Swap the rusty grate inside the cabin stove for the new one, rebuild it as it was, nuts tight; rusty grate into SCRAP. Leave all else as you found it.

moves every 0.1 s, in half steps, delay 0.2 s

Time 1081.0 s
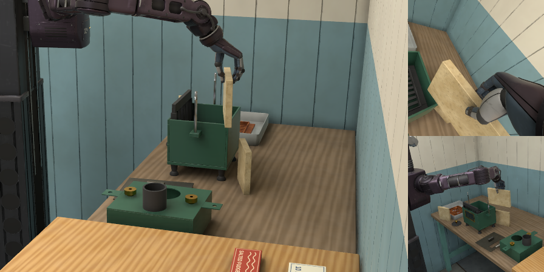C518 R517598668500600500597500525012t514527604i515553605m503551605r490547602l476549592e434542636

R471492614500492500500e534480527
R469492610500492500500e538484531
R472494602500492500500e540490533
R478500577500494500500e532492529
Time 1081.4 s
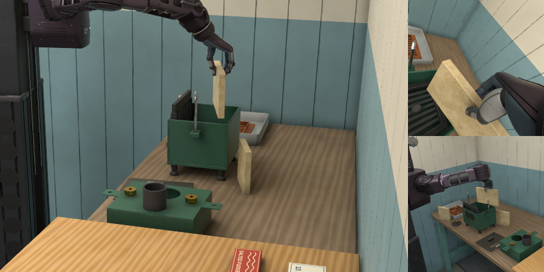C518 R512598691500600500595500530012t513527604i515553605m503551605r490547602l476549592e440539640

R484502551502496500500
R490500525t499529486m501492497
hold
hold
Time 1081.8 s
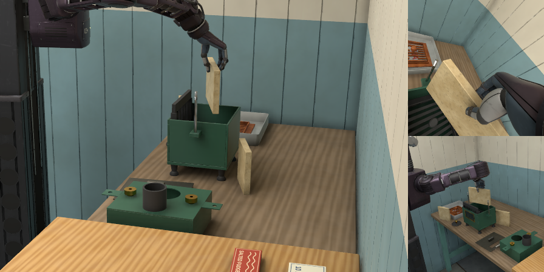C518 R508599708500600500594500534012t513527604i515553605m503551605r490547602l476549592e447538646

R498494502
hold
R498504502498498500500
R496522504498494500500
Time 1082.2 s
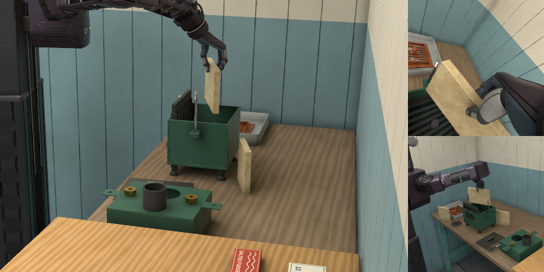C518 R507599708500600501594500534012t513527604i515553605m504551605r490548602l476549592e447538646

R498540504498492498500t498529486
R502546504498494498500
R506536500498502498500
R510518501498512496500
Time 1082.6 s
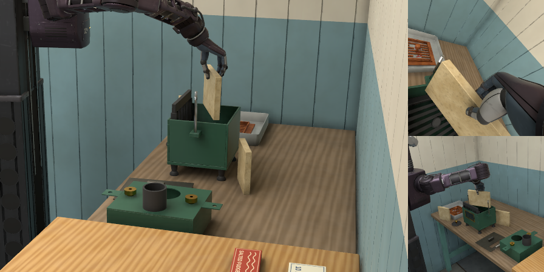C518 R508606708500600500593500538012t512527604i515553605m504551606r490548602l476549592e448541647

R512504499498518496500
R512498499500520496500
R514500499500520496500
R514500499500520496500
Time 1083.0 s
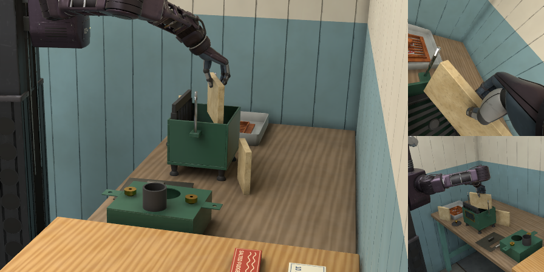C518 R510610708502600499595498530012t512527604i516553605m504551606r489549603l476549592e450545648

R514500499498520496500
R512498499498520498500
R512498499498520498500e513498515
R514498497500520496500e511498513
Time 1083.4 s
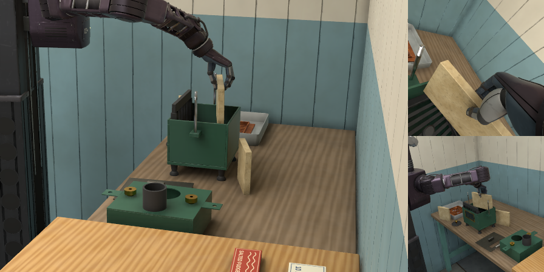C518 R514612707504600498599496516012t512527604i516553605m504551606r489549603l476549592e453547650

R516504497500518494500
R518514497499514492500t500528487m500491496r501493497
R518526497497508490500
R516530497
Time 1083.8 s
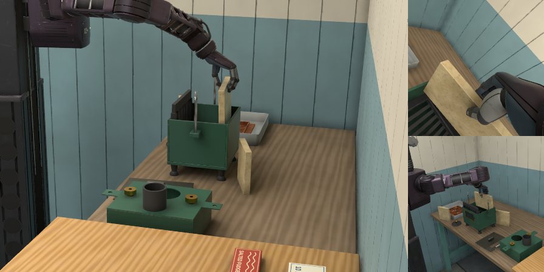C518 R518614706506600498600494503012t512527604i516553605m504551606r489549603l476549592e455547653

R510532499498500496500
R504532500
R500526502500500500500
R498514502500500502500
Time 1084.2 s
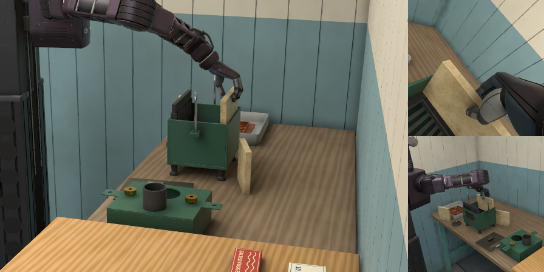C518 R521621705510599496599490501012t512527604i515553605m503551606r490548602l476549592e457553655

R500504502500500504500
R500500502502500504500
R498500502502500506500
R498500502
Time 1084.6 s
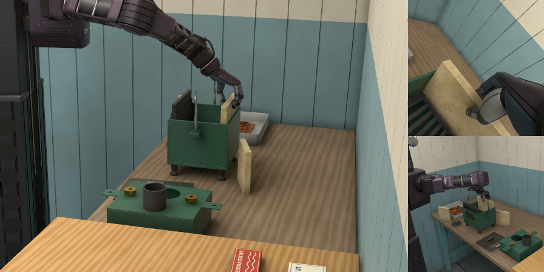C518 R521625705507600497600493500012t512527604i515553605m503551606r490548602l476549592e458556656

R498500502500500504500
R498502502502500506500
hold
hold
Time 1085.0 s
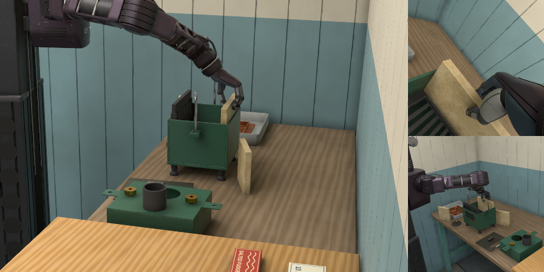C518 R521626705505600498600495500012t512527604i515553605m503551606r490548602l476549592e458555656

hold
R498494502
hold
hold
hold
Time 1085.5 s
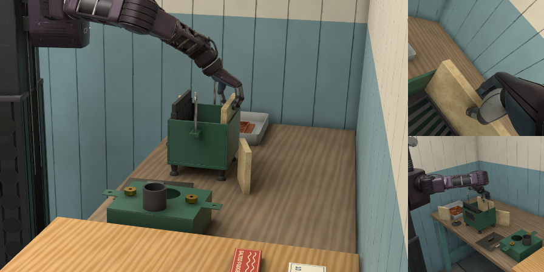C518 R521626705502600498600498500012t512527604i515553605m503551605r490548602l476549592e458555657

hold
R498494502t498528486r500495498
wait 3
R498498502t498523490i502484494m500494497r501496498
Rt499509497i501494498m500497499r500498499
Rt500499500i499501500m500501500r500501500l500501500
Rt500498500i498503500m500503500r500503500l500503500
Rt500496500i499505500m500505500r500505500l500506500
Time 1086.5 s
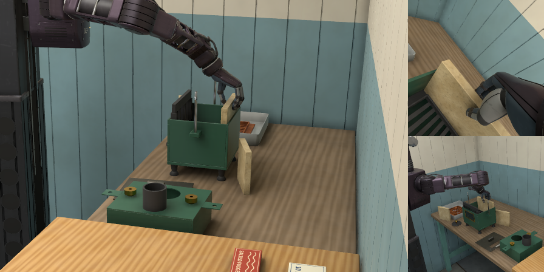C518 R521626705503600498600497500013t512526604i517553605m502550605r489548602l476549592e458555656

Rt500491500i500510500m500510500r500513500l500511500
Rt500492500i501506500m501508500
Rt500496500i502502500l501508499
hold
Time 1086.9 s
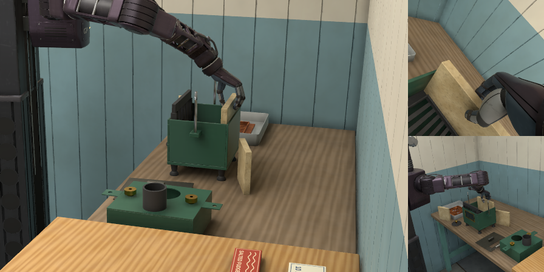C518 R521626705503600498600497500024t512521604i515559605m503556605r489554602l476555592e458555657

hold
R498498502l500501500
R498486502
R498472502
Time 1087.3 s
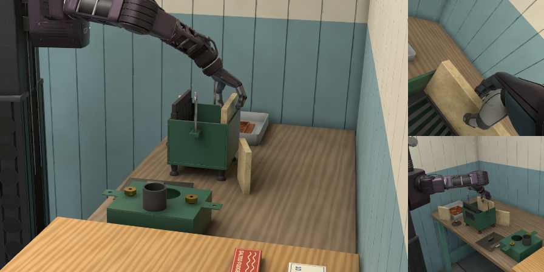C518 R521626705502600498600498500032t512517604i517561605m503561605r489562602l477563591e458555657

R498462504
R498462502
R498476502t501501500
hold
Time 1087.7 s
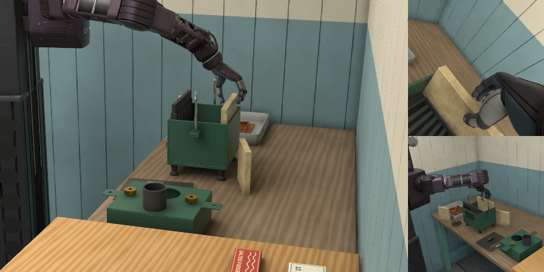C518 R521620705503600498600497500032t512517604i517561605m503561605r489562602l477563591e458553656

hold
R498498502
hold
R500490498502498500500m500499500r501499500
R505476492504496500500
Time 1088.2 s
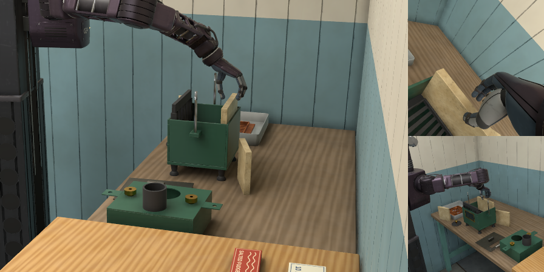C518 R521618705502600498600498500031t513517604i517561605m503561605r489562602l477563591e457551655

R514462479508492501500
R523450458514488501500
R529456438520484502500
R528482422522482502500e467494465
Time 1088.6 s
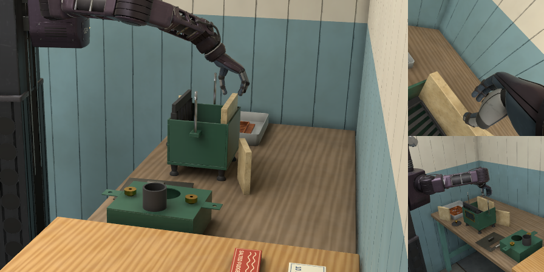C518 R523613702502600502600498504031t513518604i517561605m504560605r490561602l477563591e456550653

R523514413518482501500
R517538413516486499500
R510554421512488499500
R508566424510490499500
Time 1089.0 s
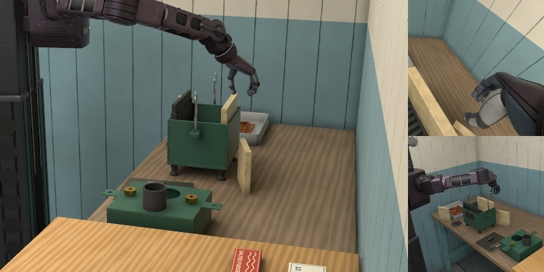C518 R528611689500599515599498515031t513518604i517561605m504560605r490561602l477563591e449549647

R505574438508492501500
R503578458506494500500
R502572478504494500500
R499556492
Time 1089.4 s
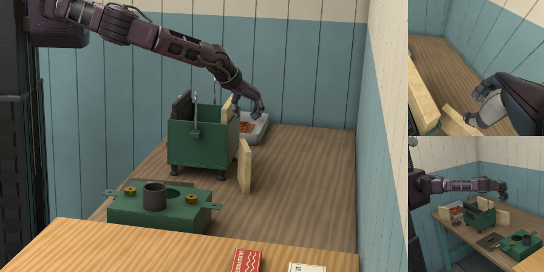C518 R531625672498597524598497521031t513518604i517561605m504560605r490561602l477563591e447560645

R498536500
R498514502
hold
hold
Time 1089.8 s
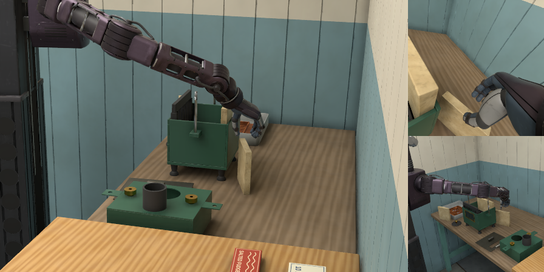C518 R531635670497597525597497523031t513518604i517561605m504560605r490561602l477563591e448570648

R498516502
R498534502
R500544504
R500542502
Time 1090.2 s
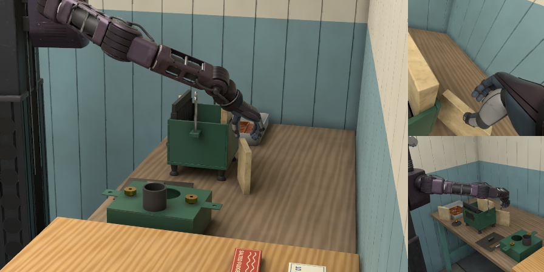C518 R531638670497597525597497523031t513518604i517561605m504560605r490561602l477563591e448571649

R498538502
R498532502
R498520502
hold
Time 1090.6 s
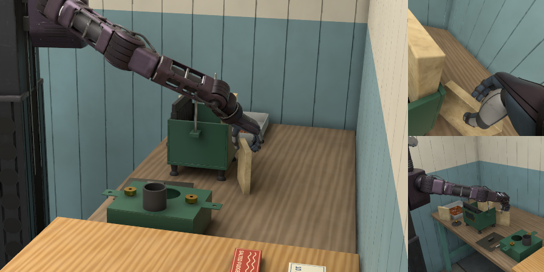C518 R531646670497597525597497523031t513518604i517561605m504560605r490561602l477563591e450577652

hold
Rt500505500i500494500m500495500r500495500l500494500
hold
Ri500494500m500495500r500495500l500495500
Rt500504500i500494500m500495500r500495500l500495500
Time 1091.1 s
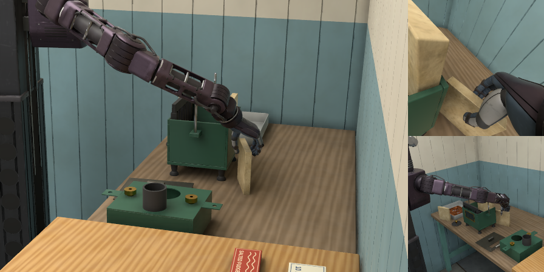C518 R531649670497597525597497523029t513519604i517560606m504559605r490560602l477562592e450579654

Rt500504500i500499500m500495500r500495500l500495500
Rm500495500r500495500l500495500
Rt500499500m500494500r500495500l500495500
Rt500505499i500495499m500498499r500495500l500495500
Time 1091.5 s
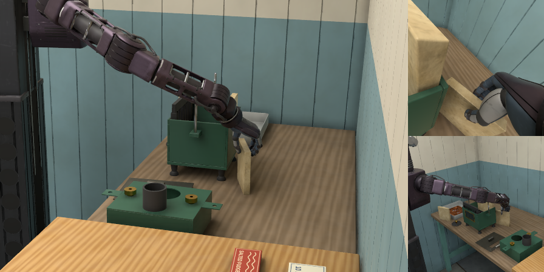C518 R531649670497597525597497523018t513523604i517553606m504553606r490554602l477555592e450579654

Rt501516495i500489497m500496497
Rt502526490i500485495m500495497
Rt502526489m500494497r500495498
Ri499485495m500493497l500499500
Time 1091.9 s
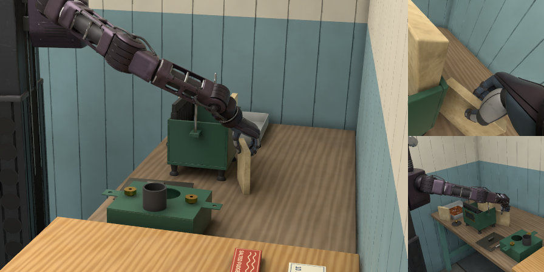C518 R531648670497597525597497523014t513524604i517552605m503550605r490548603l477548592e450579654

hold
hold
Rr501494498
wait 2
R498476502
R498450502e496462476
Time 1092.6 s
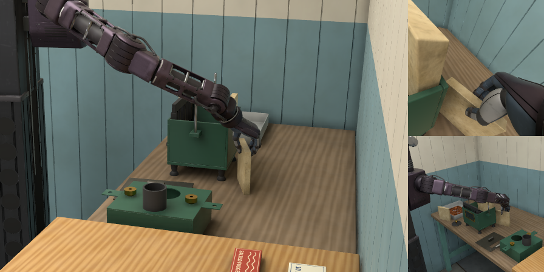C518 R531649670497597525597496524013t513526604i517552606m503550605r489548603l476547592e450579654

R500416502500500498500e493440465
R498392502e491430463
R498380502e489430467
R498380502e488434473
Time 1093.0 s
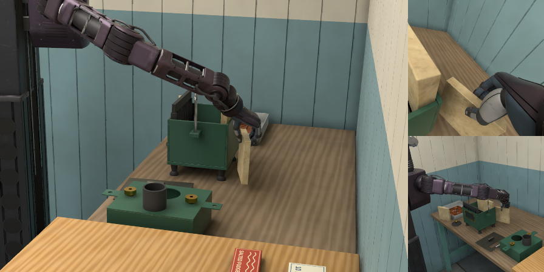C518 R531638670498597525597496524013t514526604i517552606m503550605r490547603l476547592e449573650

R498382502e490438479
R498380502
R498380504500498500500
R494382506500496500500t500524490i500484493
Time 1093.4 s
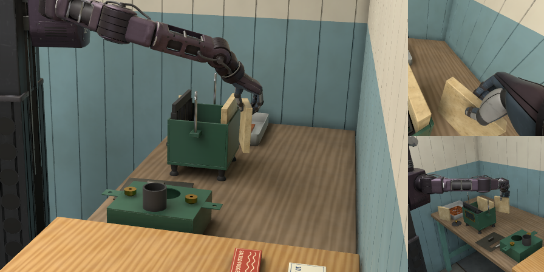C518 R531615670498597525597496524013t514526604i517552606m503550605r490547603l476547592e446559644

R483386513500490500500
R468394522500482500500
R454416530500472500500e483466489
R443440538500464500500
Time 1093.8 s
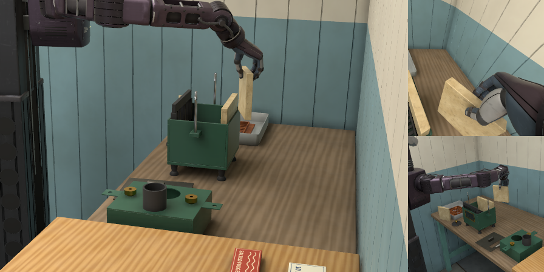C518 R529592671497597525596496528013t514526604i518552605m503550605r490547603l476547592e444550641

R438464547500462500500
R438478553500462500500
R437492563500460500500
R436502569502460500500
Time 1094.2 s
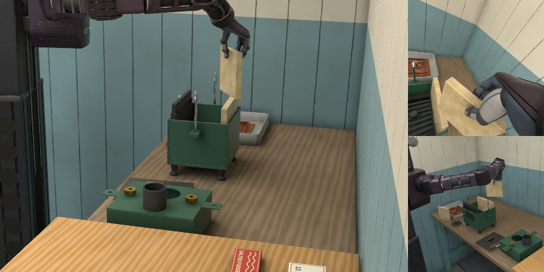C518 R518582679491597523587496550013t514526604i518552605m503550605r490547603l476547592e439545639

R438508573502462502500
R444512570502466502500
R456516555500474500500
R471516536500482500500e504502502
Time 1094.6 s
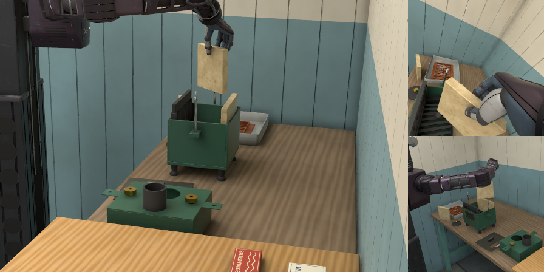C518 R507583690486597520573496569013t514526604i518552605m503550605r490547603l476547592e437546637

R484508519t499525490m501494498r501494497
hold
hold
R498496502
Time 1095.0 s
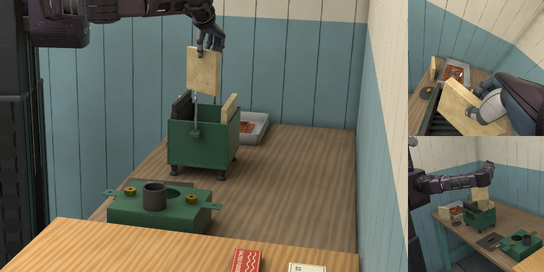C518 R501586698483597518562496578013t513525604i518551605m503550605r490547603l476547592e438547638

hold
hold
R500514502500500502500
R502536504498498504500
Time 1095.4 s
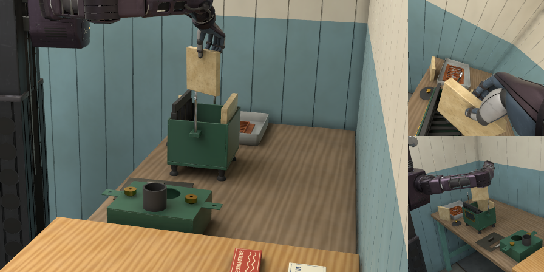C518 R501586698483597518562496578013t513525604i518551605m503550605r490547602l476547592e438547638

R502552502498496504500
R502552500498494502500
R498538498498486500500
R496520496498478500500
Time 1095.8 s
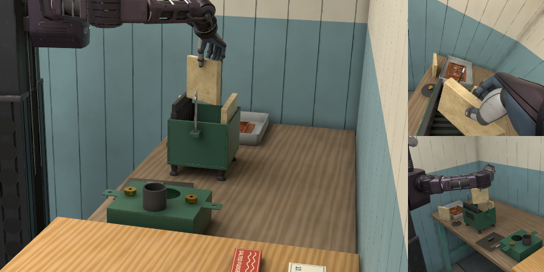C518 R502595698480597517561498579013t513525604i518551605m503550605r490547602l476547592e440550639

R496508494498474502500
R496506494498474502500
R496506494498474500500
R496506494496474500500e519498514
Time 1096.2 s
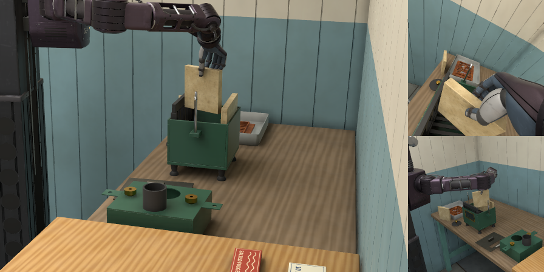C518 R501599697478597514551499586013t513525604i518551605m503550605r490547602l476547592e442553640

R498506494496474502500
R498506494496474502500
R496506494498474502500
R496506494498474502500
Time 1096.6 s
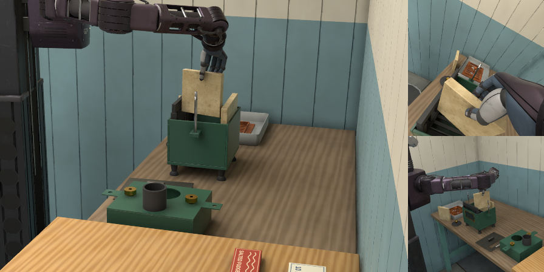C518 R501602695475597507534502594013t513525604i518551605m503550605r490547602l476547592e446554643

R496506494498474502500e517500517
R496510494496474502500e521490520
R495524492494482502500e517488515
R495538486492490501500e511496511
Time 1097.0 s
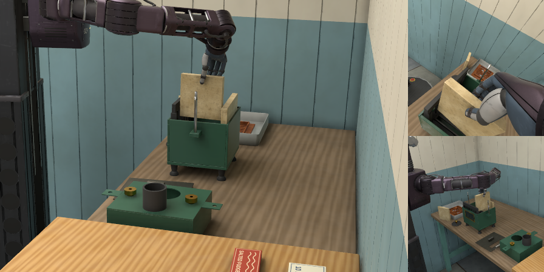C518 R501604693473596501514503599013t513525604i519551605m503550605r490547602l476547592e450555647

R493546483492496501500e502504504
R493546485
R495544490496500500500t501526489i498486495
R495540492
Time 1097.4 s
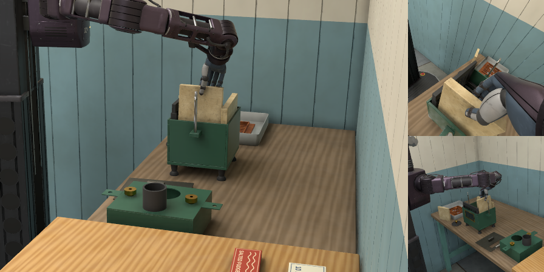C518 R500611690472596495507507599013t513525604i519551605m503550605r490547602l476547592e452554649

R494538496
R494532500502500500500
R494520502504500498500
R494510500506502498500
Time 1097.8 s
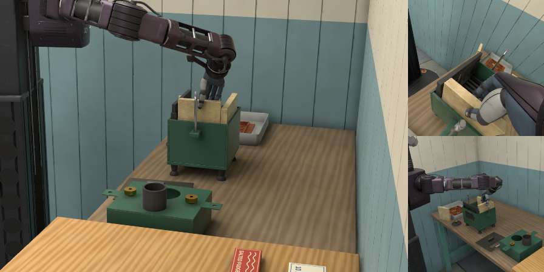C518 R499621688472596493507509599013t513525604i517551605m503550605r490547602l476547592e452558650

R496504500506502498500
R496504500506500498500
R496504502506500496500
R496504502506500498500
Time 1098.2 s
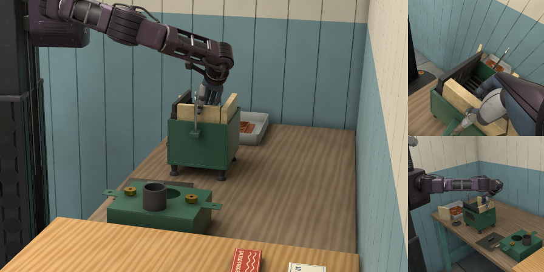C518 R499625687473596498507504600013t513525604i517551605m503550605r490547602l476547592e451561649

hold
hold
R500496502
hold
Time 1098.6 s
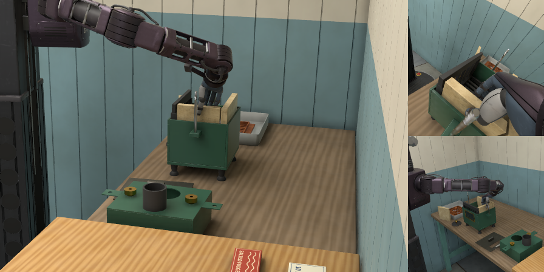C518 R499625687474597502507500600013t513525604i517551605m503550605r490547602l476547592e451563649

hold
hold
R498496502
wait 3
Rt501525490i500487495m500495498r500495498
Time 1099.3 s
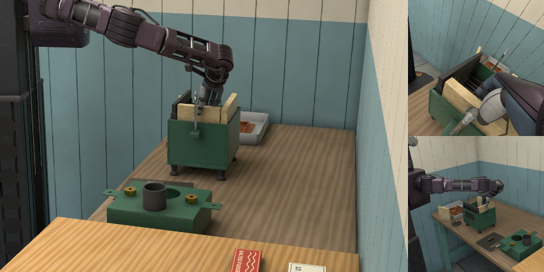C518 R499625687474596502507500600013t513525604i516551605m503550605r489547602l476547592e451563649

R498498502t500512496i500494498m500498499r500498499
Rt500499500i500501500m500501500r501500500
Rt500498500i500502500m500502500r500502500l500503500
Rt500496500i500504500m500504500r500504500l500505500
Rt500493500i500509500m500510500r500514500l500513500
Ri501507500r500511500
Rt500497500r500508500l500509500
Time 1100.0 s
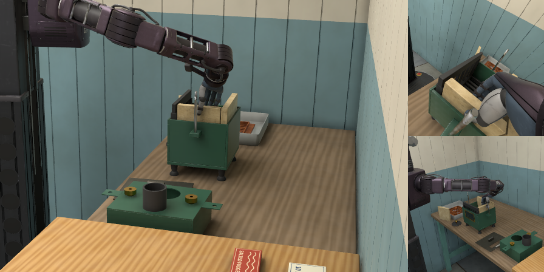C518 R499625687474596502507500600018t513522605i516554605m503552605r490549602l476550592e451563649

hold
Rt500501500
hold
R496492502l501501500
R496478504
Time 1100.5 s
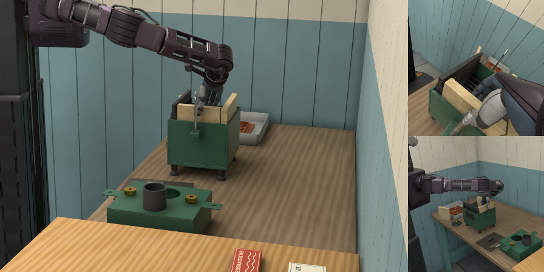C518 R499625687474596501507500600031t513517605i517561605m503561605r490561602l476562592e451563649

R496468504
R496464504
R498472502
R498484502
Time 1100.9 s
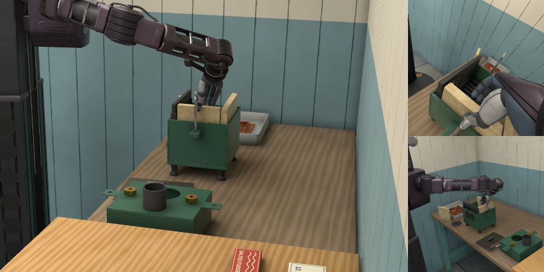C518 R499621688474596501507501600031t513518605i517561605m503561605r490561602l477563592e450561648

hold
hold
R498496502
R498478502
R497458508500502498500
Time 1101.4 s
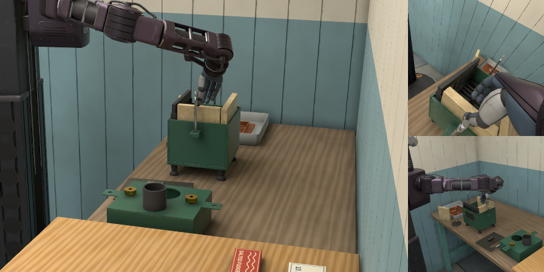C518 R499618688474596501507500600031t513518605i517561605m503561605r490561602l477563592e450559647

R496442528502508498500
R492440554502518498500e489468487
R488454581504528496500e489470487
R484478599506534496500
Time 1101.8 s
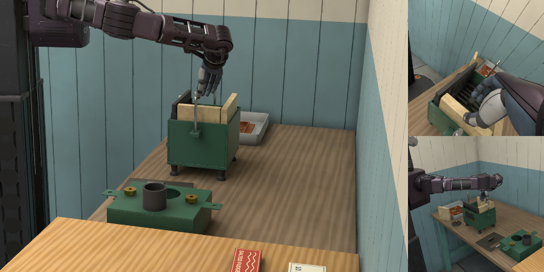C518 R498611689475597502509500600031t513518605i517561605m503561605r490561602l477563592e448557646

R484492607506536496500
R484494609506536494500
R483496611506536494500
R484500609506536494500e526472526
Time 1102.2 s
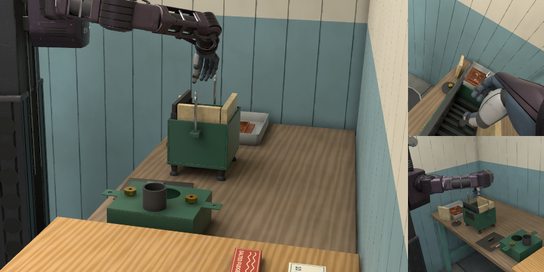C518 R496605708478597510530497595031t513518605i517561605m503561605r490561602l477563592e447552644

R486504605506536494500e535456539
R486506599506534494500e540450549
R483510595506530496500e542476553
R481512593506528498500e537522543
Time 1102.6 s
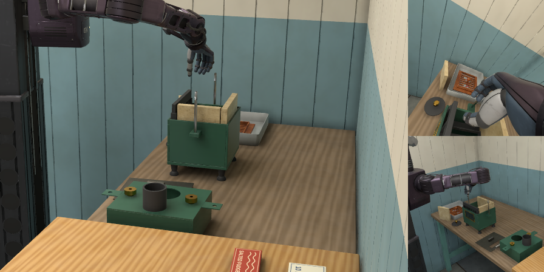C518 R494605729485597518553492585031t513518605i517561605m503561605r490561602l477563592e452546649

R481518593504530496500
R484520597504534494500
R486524603506536494500
R486530605508536495500
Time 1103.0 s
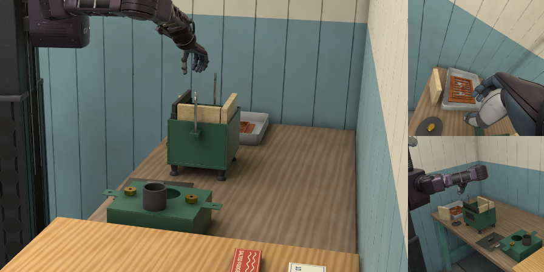C518 R490608748491597524568489572031t513518605i517561605m503561605r490561602l477563592e460548659

R484532605506536494500
R482534605506536494500e523574614
R482538603506536494500
R482544599504534494500
